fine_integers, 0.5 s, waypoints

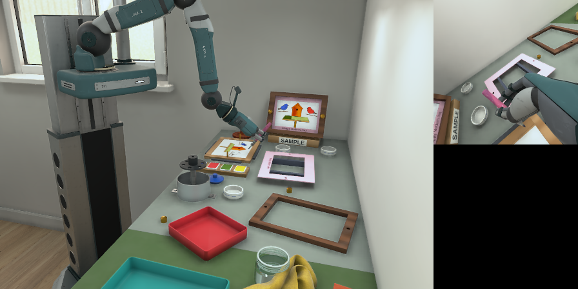R 436 448 107, -2 86 -52, 90 -21 -39, 10, tips 15 34 125, 24 58 125, 6 59 125. Base. Camera 1226 -539 507, -68 65 -34, 69 72 0
43621,44826,10745,-18451,-11627,-6318,979,1507,3384,12463,2364,5826,12534,594,5901,12493,0,0,0

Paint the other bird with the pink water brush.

52478,35340,12139,-19347,-9765,-8395,0,1551,3986,12318,2349,5580,12467,581,5673,12402,23,0,-5
